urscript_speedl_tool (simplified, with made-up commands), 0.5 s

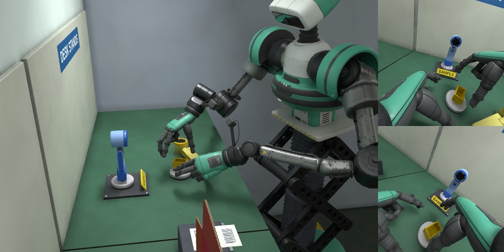R -40 570 1088, -1 97 -22, -91 -11 -40, 95, tips 15 -8 124, 24 102 126, 7 101 125, -10 41 66, -21 39 59. L 7 603 1036, -46 63 63, 83 5 55, 96, tips 15 11 123, 23 -105 124, 7 -105 125, -10 -40 66, -21 -39 59. Base. Camera 666, 0 40 92, 100 1 0

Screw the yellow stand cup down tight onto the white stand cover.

right: speedl(in_tool([-0.001, 0.033, -0.003, -0.04, 0.33, -0.94]), a=5)
right: rq_move(3)
right: set_thumb([0.000, 0.000, 0.000])
right: set_index([0.000, 0.000, 0.000])
right: set_middle([0.000, 0.000, 0.000])
right: set_ring([0.000, 0.000, 0.000])
right: set_little([0.000, 0.000, 0.000])
left: speedl(in_tool([-0.002, -0.001, 0.097, 0.00, 0.00, 0.00]), a=5)
left: rq_move(0)
left: set_thumb([0.000, 0.000, 0.000])
left: set_index([0.000, 0.000, 0.000])
left: set_middle([0.000, 0.000, 0.000])
left: set_ring([0.000, 0.000, 0.000])
left: set_little([0.000, 0.000, 0.000])
set_base([0.000, 0.000, 0.000])
